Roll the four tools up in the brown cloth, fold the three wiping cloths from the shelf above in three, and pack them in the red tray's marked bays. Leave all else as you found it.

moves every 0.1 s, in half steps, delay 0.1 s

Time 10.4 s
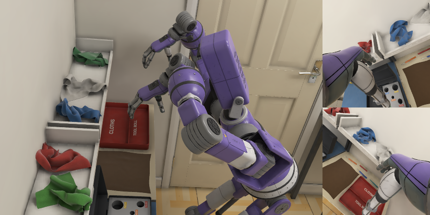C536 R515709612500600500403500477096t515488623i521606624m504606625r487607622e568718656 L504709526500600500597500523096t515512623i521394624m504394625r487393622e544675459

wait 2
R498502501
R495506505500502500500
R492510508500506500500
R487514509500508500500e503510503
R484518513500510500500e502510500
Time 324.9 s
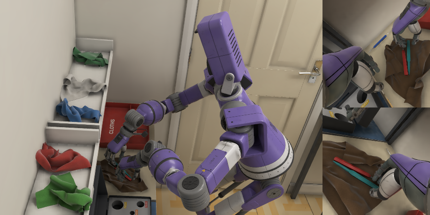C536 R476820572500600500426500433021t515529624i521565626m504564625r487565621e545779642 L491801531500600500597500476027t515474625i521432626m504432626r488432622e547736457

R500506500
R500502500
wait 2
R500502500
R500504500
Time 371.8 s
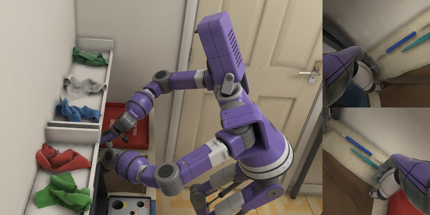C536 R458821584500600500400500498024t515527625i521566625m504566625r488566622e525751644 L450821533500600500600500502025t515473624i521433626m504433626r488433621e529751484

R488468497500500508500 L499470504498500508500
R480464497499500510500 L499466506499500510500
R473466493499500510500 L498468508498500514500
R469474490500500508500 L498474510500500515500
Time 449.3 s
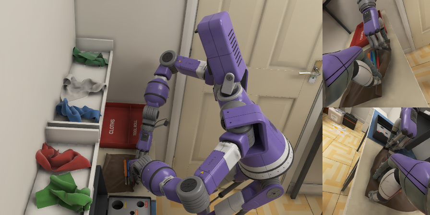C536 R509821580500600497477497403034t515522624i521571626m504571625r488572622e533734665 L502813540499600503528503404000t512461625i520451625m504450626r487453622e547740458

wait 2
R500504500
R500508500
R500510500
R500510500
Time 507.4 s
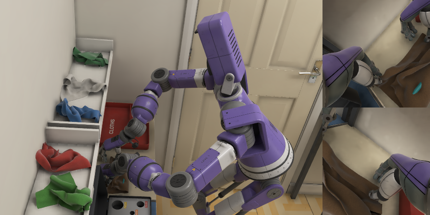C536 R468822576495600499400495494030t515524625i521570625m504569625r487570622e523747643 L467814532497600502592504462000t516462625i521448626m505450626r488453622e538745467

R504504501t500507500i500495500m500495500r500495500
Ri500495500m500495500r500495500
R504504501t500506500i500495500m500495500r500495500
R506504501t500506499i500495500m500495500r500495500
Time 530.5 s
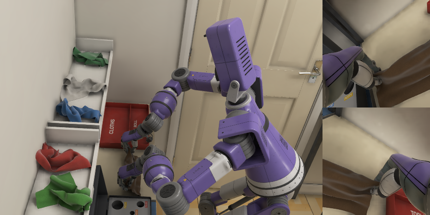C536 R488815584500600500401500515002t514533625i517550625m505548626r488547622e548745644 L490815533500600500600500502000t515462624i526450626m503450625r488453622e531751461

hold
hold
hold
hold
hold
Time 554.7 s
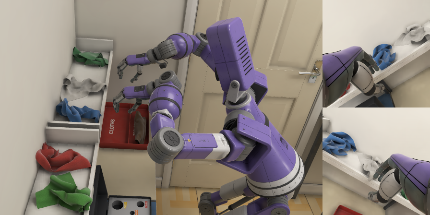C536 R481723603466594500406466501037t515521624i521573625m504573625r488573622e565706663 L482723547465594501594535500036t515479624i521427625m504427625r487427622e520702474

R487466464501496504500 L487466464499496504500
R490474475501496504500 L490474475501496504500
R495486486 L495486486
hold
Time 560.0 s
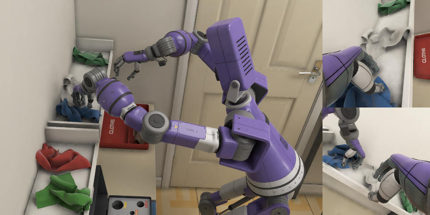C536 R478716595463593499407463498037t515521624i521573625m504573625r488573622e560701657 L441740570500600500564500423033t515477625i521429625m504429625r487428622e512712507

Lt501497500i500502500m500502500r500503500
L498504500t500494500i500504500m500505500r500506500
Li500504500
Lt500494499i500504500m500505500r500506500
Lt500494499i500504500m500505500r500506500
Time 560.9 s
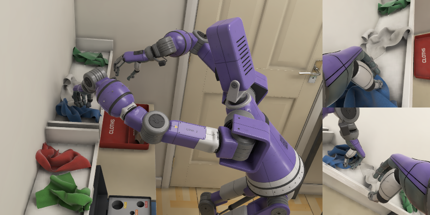C536 R478716595463593499407463498037t515521624i521573625m504573625r488573622e560701657 L441740570500600500564500423015t515468625i521437625m504440625r487441622e512712507

Lt500494500i500505500m500505500r500506500
Lt500495500i500505500m500505500r500506500
L498504500t500493499i500505500m500506499r500506499
Lt500493499i500505500m500506499r500506499
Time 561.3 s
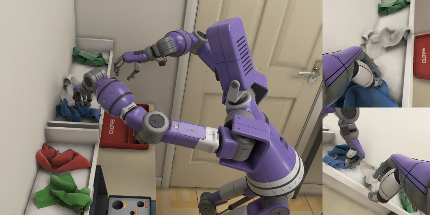C536 R478716595463593499407463498037t515521624i521573625m504573625r488573622e560701657 L441740570500600500564500423004t515463625i521443625m504445626r487448622e512712507

Li500505500m500505500
L500502502t500494500i500505500m500505500
Lt500498499i500505499m500506499
Lt500497499i500504499m500502499
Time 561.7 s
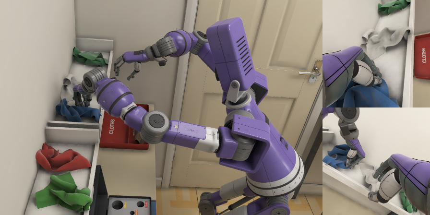C536 R478716595463593499407463498037t515521624i521573625m504573625r488573622e560701657 L441740570500600500564501423000t514461626i521448626m504449626r487453621e512712507

Lt501488496i499505498m501505498
Lt502480493i499508497m501506497
L500502500t503475490i499510495m501508496
hold
hold
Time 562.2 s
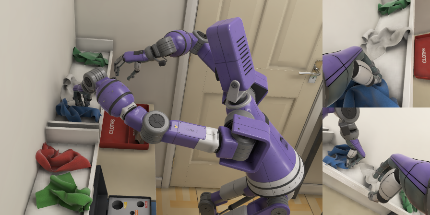C536 R478716595463593499407463498037t515521624i521573625m504573625r488573622e560701657 L441740570500600500564501423000t515459625i521453624m504449626r487453621e512712507

hold
hold
hold
Lt503478491
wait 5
L500502500
hold
hold
hold
hold
L500490498502500500500
L503482497503498503500
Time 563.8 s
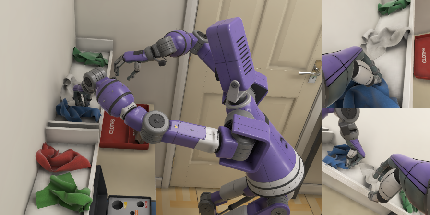C536 R478716596463593499407463498037t515521624i521573625m504573625r488573622e560701657 L441740570500600500564501423000t514459625i521452624m504449626r487453621e512712507

L503474497
L505474497503498503500
L505474497503498503500
L503476497503496503500
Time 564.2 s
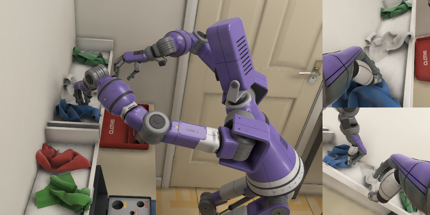C536 R478716596463593499407463498037t515521624i521573625m504573625r488573622e560701657 L442735569498600503565504424000t514459625i521452624m504449626r487453621e512711505

L500484498
L500494500
hold
hold
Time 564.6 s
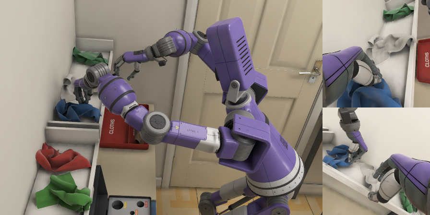C536 R478716596463593499407463498037t515521624i521573625m504573625r488573622e560701657 L442732569497600504566505425000t514459625i521452624m504449626r487453621e512710504

hold
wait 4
R503504505498500500500 L504492499501498502500
R505508512494498499500 L509482496503496503500
R510514519491498496500 L512470493503492505500
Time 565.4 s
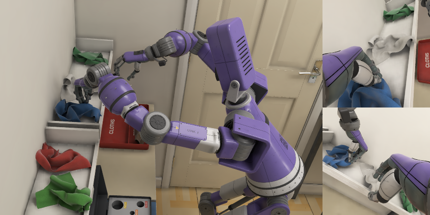C536 R478716596463593498407463498037t515521624i521573625m504573625r488573622e560701658 L443731569496600504566506425000t514459625i521452624m504449626r487453621e512710503

R514518524489496495500 L517464492503490505500
R517520529487496495500 L519456490505488505500
R516522533485496494500 L521452489507486506500
R516524535485496494500 L524450488507486506500
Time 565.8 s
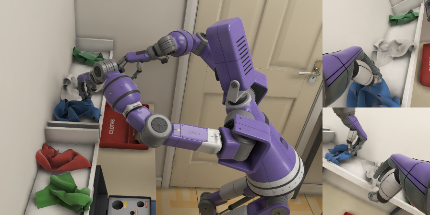C536 R481720601466593490406466499037t515521624i521573625m504573625r488573622e565705663 L446723567492599507571511431000t514459625i521452624m504449626r487453621e513708498

R518524536485494494500 L524450488505486505500e512474468
R518524534485494494500 L523450489505486505500
R518524534485496494500 L525450490507486506500
R516526533485496494500 L527454490507486506500
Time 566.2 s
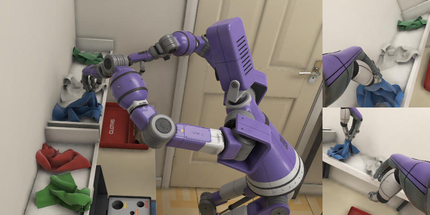C536 R485725607470593478405469499037t515521624i521573625m504573625r488573622e573710669 L451713565486599510577517439000t514459625i521452624m504448626r487453621e515703491

R515526531485494494500 L528456489504484507500
R513528528485494494500 L534460490504484509500
R512530526483496494500 L537466491504484509500
R512534519483496494500 L539468491504484507500
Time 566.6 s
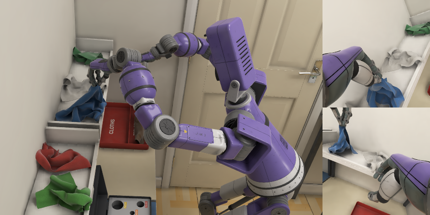C536 R489730613475591467404473498037t515521624i521573625m504573625r488573622e581715673 L457704563479597512583524449000t514459625i521452624m504448626r487453621e517699486

R509536515483496494500 L540470490504484507500
R506540510483496494500 L542470490504484509500
R504540507483496496500 L542472490504484509500
R503542505483496496500 L543472492504484509500e514478485
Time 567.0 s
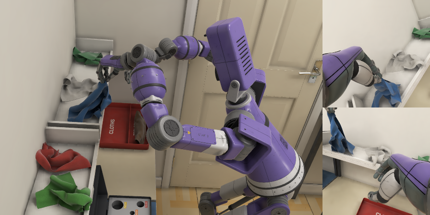C536 R490738615480587456403477499037t515521624i521573625m504573625r488573622e586719675 L465698561472595512586531460000t514459625i521452624m504448626r487453621e519696482

R503542503483498496500e514510503 L543474492504484509500e516474487
R503542503485498494500 L544474491504484509500
R503540503485496494500 L546478491502484507500
R501544502483496494500 L549484494503484505500
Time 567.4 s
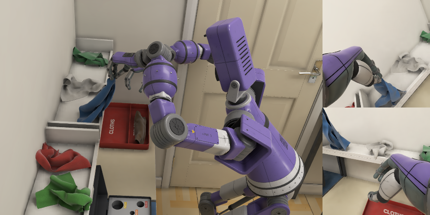C536 R491746616484582446402480499037t515521624i521573625m504573625r488573622e589722675 L473692559464592512588538471000t514459625i521452624m504448626r487453621e522692479

R501544502483496496500 L552492497501484502500
R501542502483498496500 L554502499500484500500
R502542500483498496500 L554512499499484498500
R502542499483498494500 L553522501499484496500
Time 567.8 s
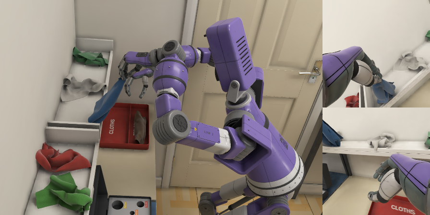C536 R492754616488576436401483499037t515521624i521573625m504573625r488573622e590726676 L484691558461592508590540481000t514459625i521452624m504448626r487453621e523688480

R503544497483496494500 L551528503500486494500
R502542492485496494500 L545534503498488491500e501488513
R501540490485498494500 L537540501498488491500
R500538485483500494500 L525550500498488491500
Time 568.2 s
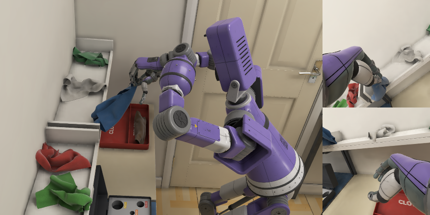C536 R492763614493568427401487498037t515521624i521573625m504573625r488573622e590730675 L494698558464593504593536490000t514459625i521452624m504448626r487453621e524686482

R500540484483500494500 L512558501499490489500e495506505
R499540481483498494500 L500564502499492489500e499504498
R499538481483498494500 L492564500500494492500e497510497
R501540482484498492500 L487566501500496492500e490522498
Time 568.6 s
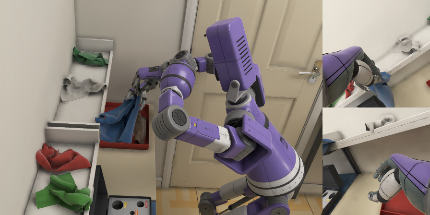C536 R492770611496559419400492498037t515521624i521573625m504573625r488573622e589736674 L496710558470595501595530496000t514459625i521452624m504448626r487453621e523687483

R500538484485500492500 L485564500500496492500
R501540480485500492500 L485566500500496492500
R499536481485500494500 L485562500500496494500
R500534484485498494500 L488556499500496494500
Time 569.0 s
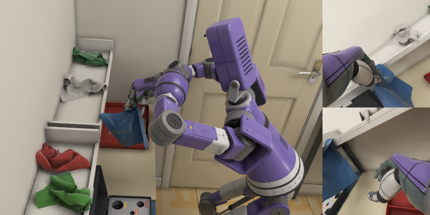C536 R492778607500550413400497499037t515521624i521573625m504573625r488573622e587742672 L493723558475597501597525499000t514459625i521452624m504448626r487453621e520692483

R501528488489498495500 L488546499500496494500
R501520490490500498500 L492534500
R500514492494500499500e495508495 L494524500500498498500
L498514500
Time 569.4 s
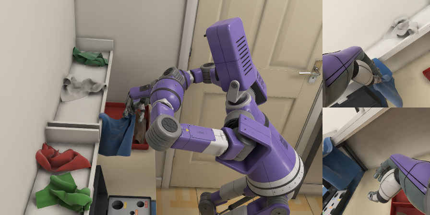C536 R493783604502543409400499498037t515521624i521573625m504573625r488573622e585748670 L491732558479598500598521501000t514459625i521452624m504448626r487453621e518697484

R498502500
hold
hold
hold
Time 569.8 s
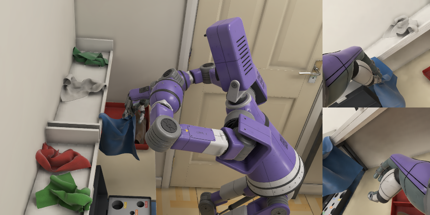C536 R492784603502542409400500498037t515521624i521573625m504573625r488573622e585748669 L491733558479598500598521502000t514459625i521452624m504448626r487453621e518698483

hold
hold
hold
hold
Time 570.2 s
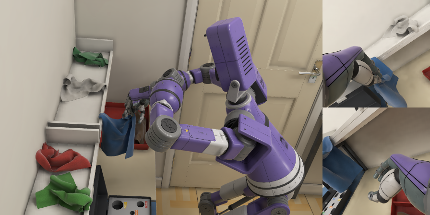C536 R492784603502542409400500498037t515521624i521573625m504573625r488573622e585748669 L491733558479598500598521502000t514459625i521452624m504448626r487453621e518698483

hold
hold
hold
hold
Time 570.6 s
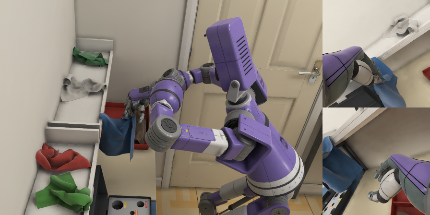C536 R492784603502542409400500498037t515521624i521573625m504573625r488573622e585748669 L491733558479598500598521502000t514459625i521452624m504448626r487453621e518698483

hold
hold
hold
hold
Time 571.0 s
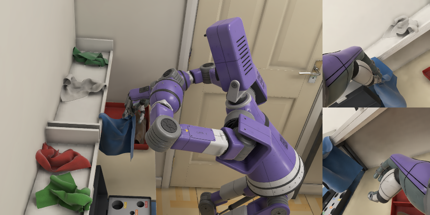C536 R492784604502542409400500498037t515521624i521573625m504573625r488573622e585748669 L491733558479598500598521502000t514459625i521452624m504448626r487453621e518698483

hold
hold
hold
hold
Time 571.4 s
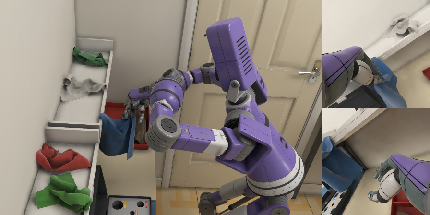C536 R492784604502542409400500498037t515521624i521573625m504573625r488573622e585748669 L491733558479598500598521502000t514459625i521452624m504448626r487453621e518698483

hold
hold
hold
hold
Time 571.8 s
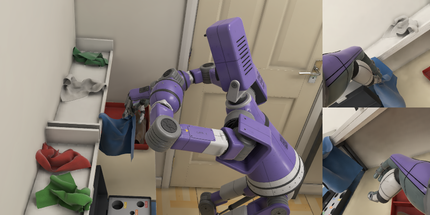C536 R492784604502542409400500498037t515521624i521573625m504573625r488573622e585748669 L491733558479598500598521502000t514459625i521452624m504448626r487453621e518698483

hold
hold
hold
hold
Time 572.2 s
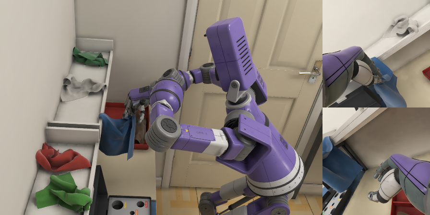C536 R492784604502542409400500498037t515521624i521573625m504573625r488573622e585748669 L491733558479598500598521502000t514459625i521452624m504448626r487453621e518698483

hold
hold
hold
hold
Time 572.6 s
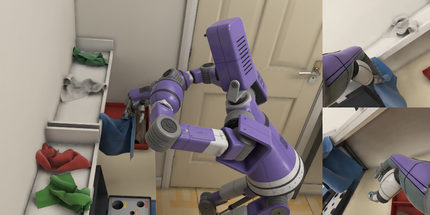C536 R492784603502542409400500498037t515521624i521573625m504573625r488573622e585748669 L491733558479598500598521502000t514459625i521452624m504448626r487453621e518698483

hold
hold
hold
hold
